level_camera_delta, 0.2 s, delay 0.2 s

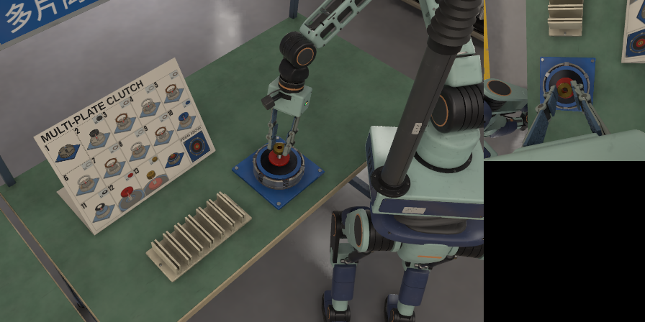R 103 1007 875, -10 98 -19, -86 1 50, 33. Base. Camera 1130, 0 78 63, 100 0 0

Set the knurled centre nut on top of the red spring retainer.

R502512501501500500487 B500500500
